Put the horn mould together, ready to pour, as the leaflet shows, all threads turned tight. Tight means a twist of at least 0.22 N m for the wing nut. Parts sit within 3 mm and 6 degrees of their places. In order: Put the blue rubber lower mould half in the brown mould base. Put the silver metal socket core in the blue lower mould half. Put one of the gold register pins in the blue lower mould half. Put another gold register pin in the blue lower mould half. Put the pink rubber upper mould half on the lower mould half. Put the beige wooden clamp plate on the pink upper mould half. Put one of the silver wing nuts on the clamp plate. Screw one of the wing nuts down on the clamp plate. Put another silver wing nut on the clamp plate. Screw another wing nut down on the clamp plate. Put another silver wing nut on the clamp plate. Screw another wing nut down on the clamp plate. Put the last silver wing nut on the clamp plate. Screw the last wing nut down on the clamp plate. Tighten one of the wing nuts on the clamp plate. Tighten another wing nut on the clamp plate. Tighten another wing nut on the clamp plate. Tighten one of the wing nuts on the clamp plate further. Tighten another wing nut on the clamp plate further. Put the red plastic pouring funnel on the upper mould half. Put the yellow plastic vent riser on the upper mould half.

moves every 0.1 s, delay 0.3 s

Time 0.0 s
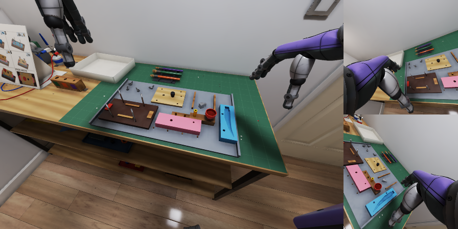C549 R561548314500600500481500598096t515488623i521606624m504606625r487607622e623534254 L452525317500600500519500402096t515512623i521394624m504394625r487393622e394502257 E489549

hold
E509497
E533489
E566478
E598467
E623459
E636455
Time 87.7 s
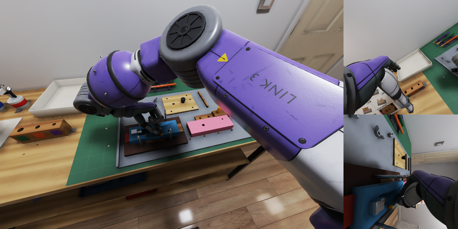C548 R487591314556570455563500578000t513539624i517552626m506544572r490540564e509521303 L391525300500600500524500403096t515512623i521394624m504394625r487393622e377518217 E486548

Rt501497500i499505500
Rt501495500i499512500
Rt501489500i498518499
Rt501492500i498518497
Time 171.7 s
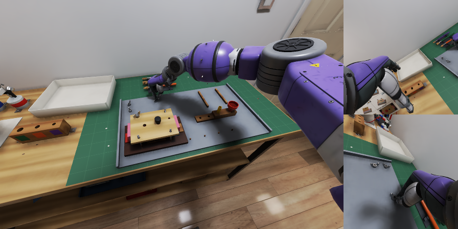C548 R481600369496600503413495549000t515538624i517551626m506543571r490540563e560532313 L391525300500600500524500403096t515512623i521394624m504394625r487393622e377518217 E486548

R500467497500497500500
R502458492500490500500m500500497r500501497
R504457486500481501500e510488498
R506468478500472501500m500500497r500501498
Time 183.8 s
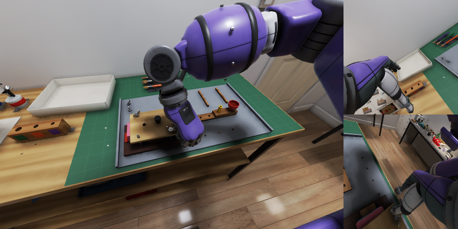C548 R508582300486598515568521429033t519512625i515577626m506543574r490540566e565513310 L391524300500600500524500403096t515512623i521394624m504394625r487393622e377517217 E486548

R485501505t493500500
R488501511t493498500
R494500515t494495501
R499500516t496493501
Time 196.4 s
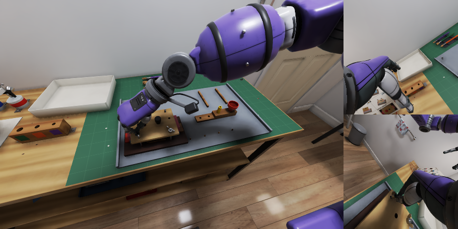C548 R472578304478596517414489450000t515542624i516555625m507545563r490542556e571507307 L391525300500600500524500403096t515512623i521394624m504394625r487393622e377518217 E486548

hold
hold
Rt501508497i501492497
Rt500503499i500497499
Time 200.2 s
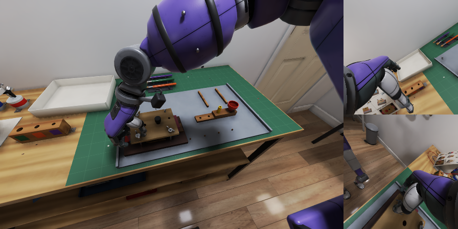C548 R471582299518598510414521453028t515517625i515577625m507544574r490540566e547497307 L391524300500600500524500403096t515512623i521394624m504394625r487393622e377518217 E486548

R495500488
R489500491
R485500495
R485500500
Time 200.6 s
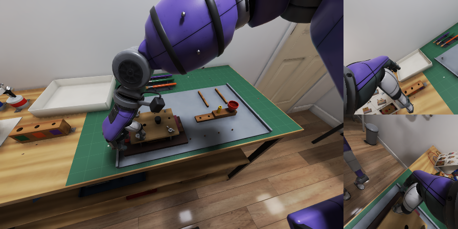C548 R470582296518598510414521453029t515516625i515577625m507544574r490540566e547496306 L391525300500600500524500403096t515512623i521394624m504394625r487393622e377518217 E486548

R486500505t500505499e492510504
R488500511t498506499e496512505
R494500515t496506499
R499500516t495504499
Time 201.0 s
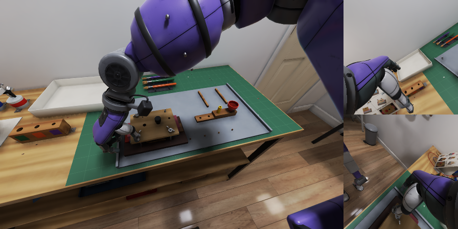C548 R465582294518598510414521453032t517513625i515577625m507544574r490540566e541497306 L391525300500600500524500403096t515512623i521394624m504394625r487393622e377518217 E486548

R506500515t494501500
R511501513
R514501508t496496501
R516501502t497494501
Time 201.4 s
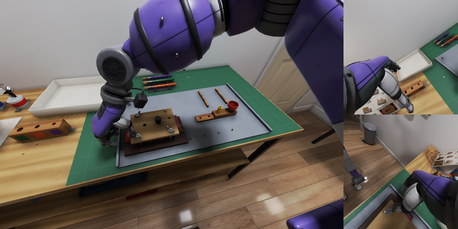C548 R463582300518598510414521453024t517522624i515577625m507544574r490540566e541501308 L391525300500600500524500403096t515512623i521394624m504394625r487393622e377518217 E486548

R515500496t499493501
R512500490t501494500
R507500486t503495500e504492497
R502500485t505496500e497490496
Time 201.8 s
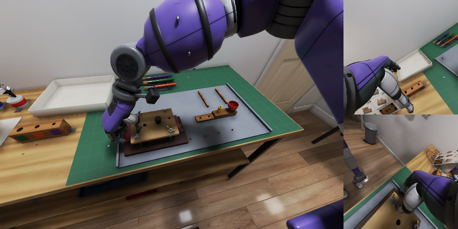C548 R468583302518598510414521453025t511521624i515577625m507544574r490540566e546502309 L391525300500600500524500403096t515512623i521394624m504394625r487393622e377518217 E486548

R496500486t506498500
R491500487t506500500
R487500492t506503500
R485500497t504505500
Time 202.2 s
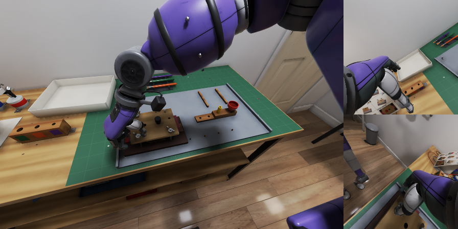C548 R470583297518598510414521453032t511513624i515577625m507544574r490540566e548499308 L391525300500600500524500403096t515512623i521394624m504394625r487393622e377518217 E486548

R486500503t503507500
R487500508t500508500
R491500513t498508500
R496500516t496507500
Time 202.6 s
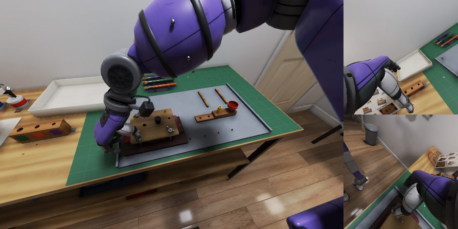C548 R466583294518598510414521453034t517511624i515577625m507544574r490540566e543499307 L391525300500600500524500403096t515512623i521394624m504394625r487393622e377518217 E486548

R502500516t494505500
R507500515t493502500e508501501
R512500511t493498500
R515501506t494495500
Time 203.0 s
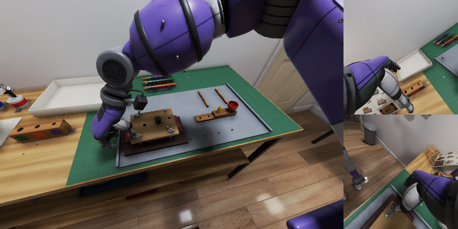C548 R463583299518598510414521453025t521521624i515577625m507544574r490540566e541502309 L391525300500600500524500403096t515512623i521394624m504394625r487393622e377518217 E486548

R516501500t496493500
R515501495t498491501
R511500490t501492501
R506500486t503493501
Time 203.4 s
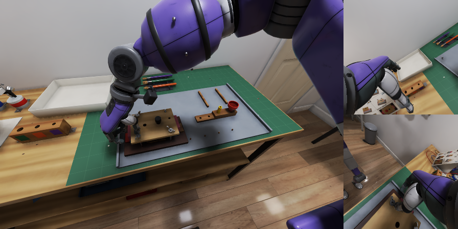C548 R466583302518598510414520453021t514525624i515577625m507544574r490540566e545502309 L391525300500600500524500403096t515512623i521394624m504394625r487393622e377518217 E486548

R500500484t505496500
R494500486t506498500
R489500490t506501500e486496498
R486500494t505504500e484497498
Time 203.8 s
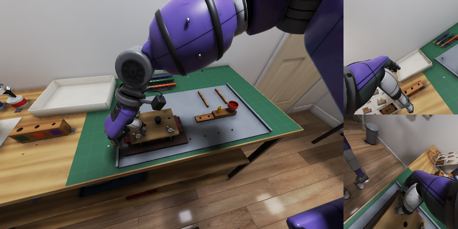C548 R471583297518598510414521453031t510514624i515577625m507544574r490540566e549500308 L391525300500600500524500403096t515512623i521394624m504394625r487393622e377518217 E486548

R485500500t504506500e486502500
R485500506t502508500e488505501
R489500511t500509500e493506502
R493500515t497509499e498508503
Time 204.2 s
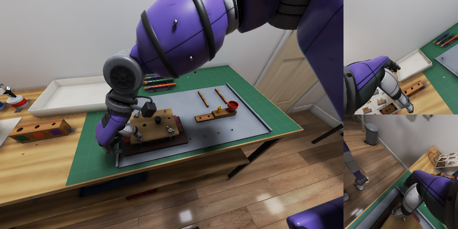C548 R466583294518598510414521453035t516510625i515577625m507544574r490540566e544499307 L391525300500600500524500403096t515512623i521394624m504394625r487393622e377518217 E486548

R499500516t495506499e502507503
R505500516t493503499
R510500514t493500500
R514501509t493497500
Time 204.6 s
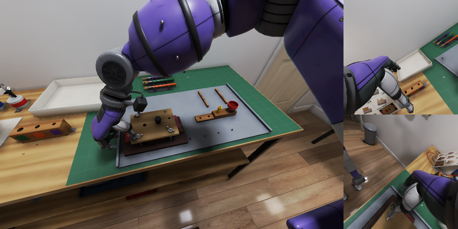C548 R462583298518598510414521453026t521519624i515577625m507544574r490540566e540501308 L391525300500600500524500403096t515512623i521394624m504394625r487393622e377518217 E486548

R516501503t495495501
R516501498t497493501
R513501492t500491501
R509500487t502492501e505493497
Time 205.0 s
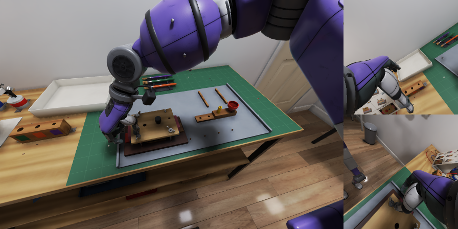C548 R467583302518598510414520453021t513524623i515577625m507544574r490540566e545503309 L391525300500600500524500403096t515512623i521394624m504394625r487393622e377518217 E486548

R502500485t504494501e498490496
R497500485t506497501
R492500488t507499500
R487500492t506502500
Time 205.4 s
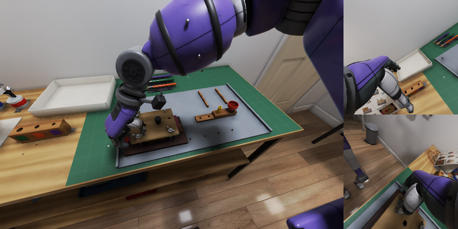C548 R471583298518598510414521453030t509515624i515577625m507544574r490540566e549501308 L391525300500600500524500403096t515512623i521394624m504394625r487393622e377518217 E486548

R485500497t505505500
R485499503t503507500
R487499508t501509500
R490500513t499509499
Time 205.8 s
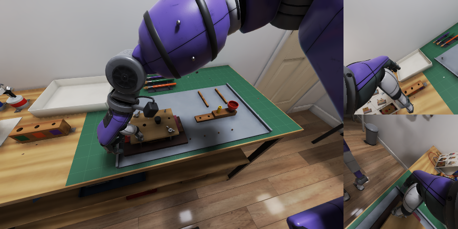C548 R467583294518598510414521453036t516510625i515577625m507544574r490540566e544499307 L391525300500600500524500403096t515512623i521394624m504394625r487393622e377518217 E486548

R496500516t496508499
R501500517t494505499e502505502
R507500515t492502500e508501501
R512500511t492499500
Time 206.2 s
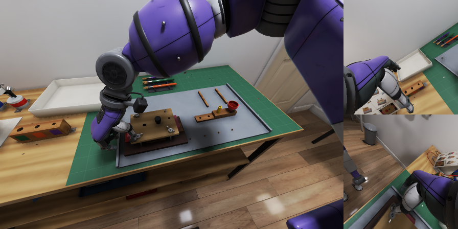C548 R462583297518598510414521453028t521517624i515577625m507544574r490540566e541501308 L391525300500600500524500403096t515512623i521394624m504394625r487393622e377518217 E486548

R516500506t494496500
R516501501t496493500
R515501495t498491501
R511501489t501491501
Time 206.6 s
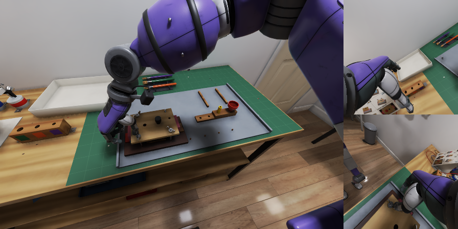C548 R465583302518598510414520453021t515524624i515577625m507544574r490540566e544502309 L391525300500600500524500403096t515512623i521394624m504394625r487393622e377518217 E486548

R505500486t503493501
R500500485t505495501
R494500486t506498501e491493497
R490500489t507501501e487493497
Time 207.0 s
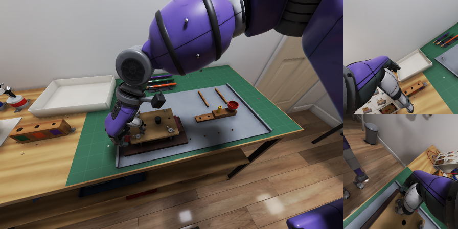C548 R470583300518598510414521453027t509518624i515577625m507544574r490540566e549501308 L391525300500600500524500403096t515512623i521394624m504394625r487393622e377518217 E486548

R487499495t506504500
R486499501t505506500
R491500503t502508500
Rt500509499
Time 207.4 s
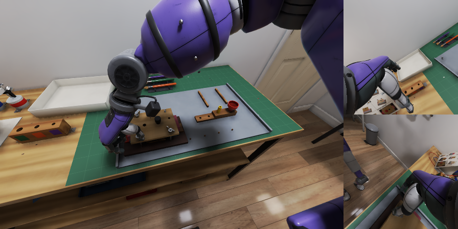C548 R468583294518598510414521453036t514510625i515577625m507544574r490540566e545499307 L391524300500600500524500403096t515512623i521394624m504394625r487393622e377518217 E486548

Rt498509499
Rt497509499
Rt496507499
Rt496506499
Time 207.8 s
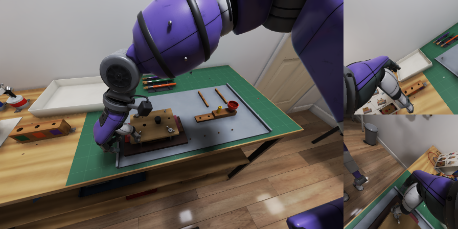C548 R465583295518598510414521453031t519514625i515577625m507544574r490540566e542500308 L391525300500600500524500403096t515512623i521394624m504394625r487393622e377518217 E486548

Rt496504499
Rt496503500
Rt496502500
Rt496501500
